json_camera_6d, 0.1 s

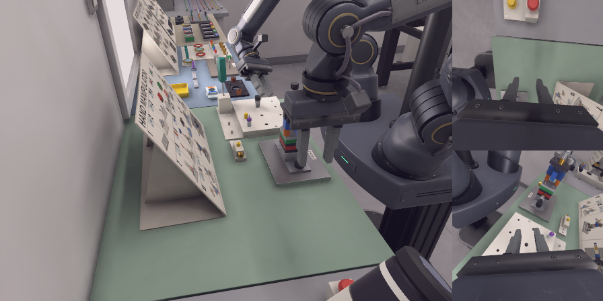R 125 -185 1054, 34 88 -33, -78 7 -62, 27. L 155 10 578, 4 82 56, -99 12 -10, 36. Base. Camera 1323, -4 -83 -56
{"right": {"position": [0.125, -0.185, 1.054], "rotation": [0.528, -0.467, -0.710, -0.777, 0.071, -0.625], "gripper": 0.027}, "left": {"position": [0.155, 0.010, 0.578], "rotation": [0.149, 0.553, -0.820, -0.988, 0.119, -0.099], "gripper": 0.036}, "base": [0.000, 0.000, 0.000]}

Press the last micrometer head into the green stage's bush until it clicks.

{"right": {"position": [0.116, -0.198, 1.077], "rotation": [0.249, -0.473, -0.845, -0.896, 0.218, -0.386], "gripper": 0.030}, "left": {"position": [0.155, 0.011, 0.578], "rotation": [0.149, 0.554, -0.819, -0.988, 0.119, -0.099], "gripper": 0.036}, "base": [0.000, 0.000, 0.000]}
